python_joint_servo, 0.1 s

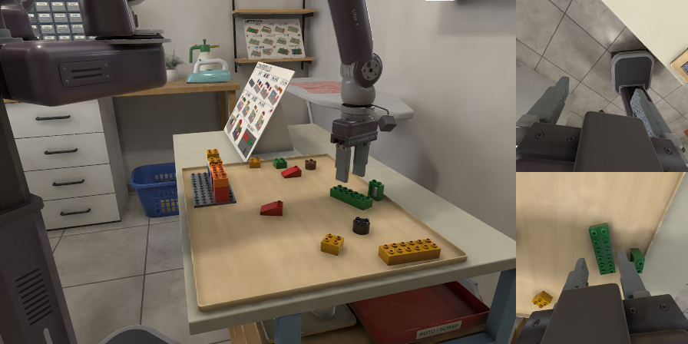R joints 42 64 11 86 0 20 -110, 375 -476 72, -1 1 -100, 92 -38 -1, 46. L joints 12 12 27 102 0 40 -28, 411 261 312, -1 0 -100, -27 -96 0, 94. Torso joints 820. Base. Camera -341 -677 362, 79 49 -37, 52 -85 -2
right.servo_j([0.740, 1.117, 0.187, 1.503, -0.004, 0.344, -1.913])
right.gripper.move(0.046)
left.servo_j([0.207, 0.203, 0.468, 1.775, 0.000, 0.700, -0.482])
left.gripper.move(0.094)
torso.move(0.820)
base.move(0.000, 0.000, 0.000)

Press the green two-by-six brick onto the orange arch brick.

right.servo_j([0.749, 1.130, 0.184, 1.486, 0.003, 0.345, -1.938])
left.servo_j([0.207, 0.203, 0.468, 1.775, -0.001, 0.700, -0.481])
